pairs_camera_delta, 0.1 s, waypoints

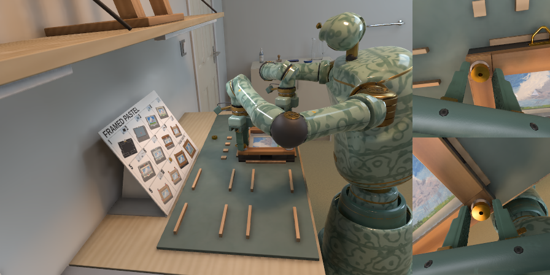R 327 -56 1210, 8 92 38, 60 -35 71, 33. L 134 26 1068, 11 91 39, 52 -39 76, 33. Base. Camera 531, -10 -91 -40

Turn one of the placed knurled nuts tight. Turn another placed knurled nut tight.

R: position x=+0 y=+0 z=+0 rotation rx=-3.4 ry=-36.8 rz=-15.6 | L: position x=+0 y=+0 z=-1 rotation rx=-4.6 ry=-36.7 rz=-15.9 | base forward=+0 left=+0 turn_left=+0.0
